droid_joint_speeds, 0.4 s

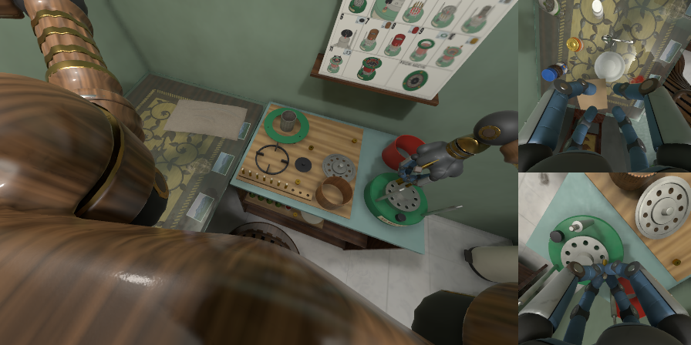R joints 77 81 -95 119 80 -90 42, 553 -412 945, 0 1 -100, 100 0 0, 7, tips 0 -12 179, 13 0 178, 0 14 179, -14 0 179. L joints 45 99 72 115 -106 -103 -11, -8 732 1211, 0 0 -100, 88 -47 0, 50, tips 0 35 179, 35 0 178, 0 -35 178, -35 0 178. Torso joints 334. Base. Camera 90 23 1556, 39 16 -91, 37 -93 0

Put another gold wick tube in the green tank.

[0.02, -0.05, -0.11, -0.06, -0.10, 0.08, -0.09, 1.00, 0.000, 0.000, 0.000, 0.000, 0.000, 0.000, 0.000, 0.000, 0.000, 0.000, 0.000, 0.000, 0.00, 0.00, 0.00, 0.00, 0.00, 0.00, 0.00, 0.74, 0.000, 0.000, 0.000, 0.000, 0.000, 0.000, 0.000, 0.000, 0.000, 0.000, 0.000, 0.000, 0.001, 0.000, 0.000, 0.000]
